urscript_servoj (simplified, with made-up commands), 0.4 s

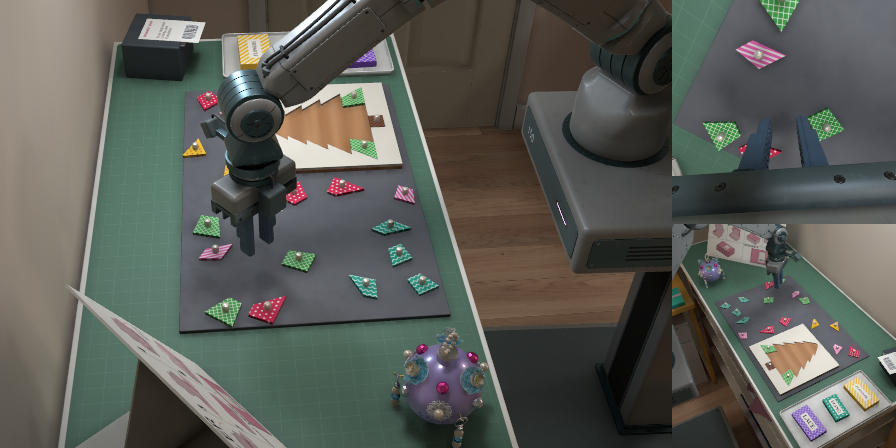R joints -27 47 -12 82 10 53 60, 623 202 68, 0 -1 -100, -74 -68 1, 25. Torso joints 546. Camera 600 1119 924, -7 -74 -67, -100 7 3
servoj([-0.4784, 0.8213, -0.2071, 1.4288, 0.1799, 0.9179, 1.0521])
rq_move(198)
set_torso([0.546])

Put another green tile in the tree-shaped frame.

servoj([-0.5740, 1.0105, -0.2953, 1.0915, 0.2749, 1.0756, 1.5176])
